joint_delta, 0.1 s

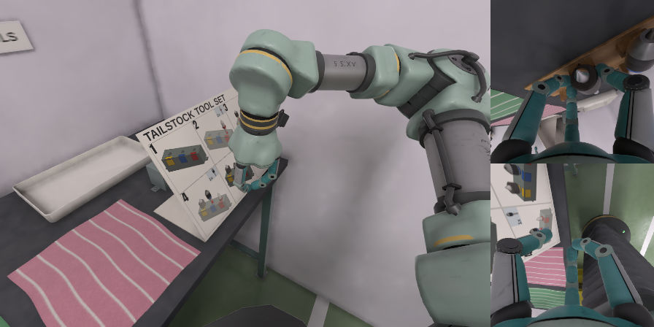R joints 114 43 -89 123 -114 114 42, 417 -177 180, 17 -1 -99, -99 0 -17, 24, tips 0 -43 146, 7 4 147, -8 4 147. L joints 84 70 -84 52 -88 88 -2, 542 577 38, 38 -37 -85, 69 72 0, 27, tips 0 47 147, 7 -5 147, -7 -5 147. Torso joints 299. Base. Camera 106 -32 488, 74 -31 -60, -39 -92 0

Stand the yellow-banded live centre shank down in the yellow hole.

R500500500500500500500499t500500501i499500499m501501500 L501497500492500502495486t500490498i499502499m503507497 B500500500
